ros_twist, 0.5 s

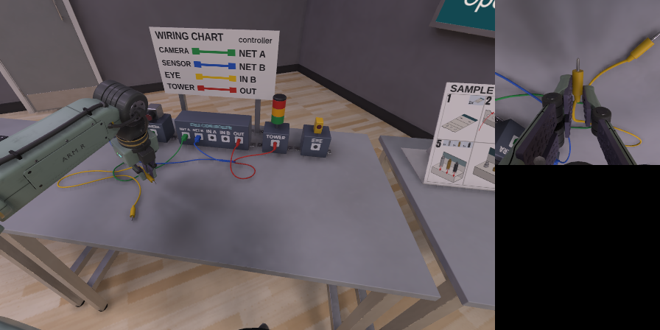R 677 324 83, 24 20 -95, -82 56 -9, 11. Base. Camera 240 7 504, 76 6 -65, 8 -100 0

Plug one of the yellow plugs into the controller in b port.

twist: {linear: {x: 0.091, y: -0.126, z: 0.022}, angular: {x: -0.41, y: -0.45, z: 1.12}}
gripper: {position: 0.000}
cmd_vel: {linear: {x: 0.000, y: 0.000}, angular: {z: 0.000}}
